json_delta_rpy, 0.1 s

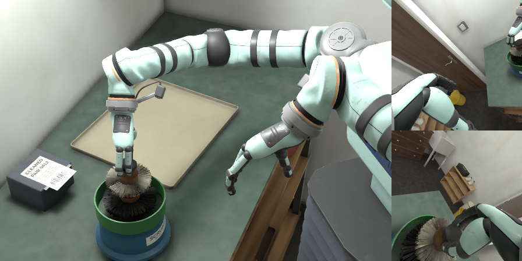R 563 -188 230, 0 0 -100, 37 93 -1, 34, tips 13 16 104, 18 63 105, 3 63 105. L 407 136 445, 0 0 -100, -100 0 0, 81, tips 13 10 103, 18 -89 104, 3 -90 105. Base. Camera 721 784 1147, -23 -73 -64, -95 30 0

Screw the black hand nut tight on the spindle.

{"right": {"position": {"x": 0.3, "y": 1.3, "z": 0.0}, "rotation": {"roll": -0.1, "pitch": 0.0, "yaw": -12.0}, "grip": 0.25, "thumb": {"thumb_x": 1.1, "thumb_y": 3.3, "thumb_z": -2.0}, "index": {"index_x": -0.1, "index_y": -2.2, "index_z": -1.0}, "middle": {"middle_x": -0.3, "middle_y": -1.2, "middle_z": -0.1}}}
